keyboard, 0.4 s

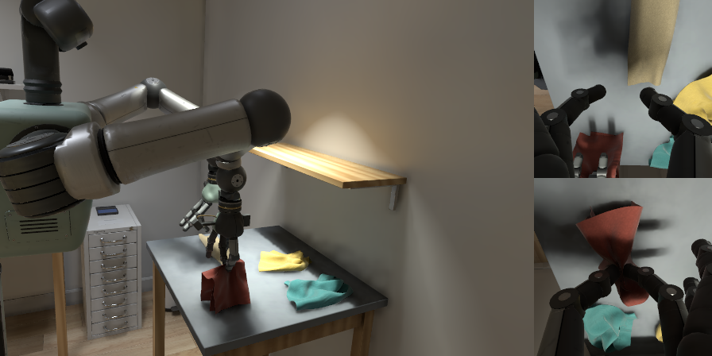R -75 448 928, 0 100 0, -48 0 88, 0, tips 0 -12 145, 23 78 145, 0 6 147, -23 78 145. L -137 433 1158, 0 100 0, 90 0 43, 37, tips 0 28 145, 23 -103 129, 0 -26 146, -23 -103 129. Base. Camera 560, 2 22 98, 100 -7 0

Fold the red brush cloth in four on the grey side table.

R> a12 r17 w4 x1
